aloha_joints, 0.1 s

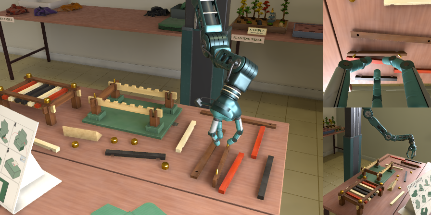R joints -34 39 58 -36 -80 -115, 560 250 860, 0 0 -100, -87 50 0, 31, tips 0 -24 152, 21 12 152, -20 12 152. Torso joints 696. Base. Camera 1479 405 1466, -82 -33 -47, -38 93 0
[-0.598, 0.689, 1.021, -0.628, -1.404, -2.015, 0.21, 0.000, -0.024, 0.152, 0.021, 0.012, 0.152, -0.020, 0.012, 0.152, 0.696, 0.000, 0.000, 0.000]

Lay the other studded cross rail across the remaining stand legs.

[-0.599, 0.686, 1.022, -0.630, -1.401, -2.007, 0.21, 0.000, -0.024, 0.152, 0.021, 0.012, 0.152, -0.020, 0.012, 0.152, 0.696, 0.000, 0.000, 0.000]
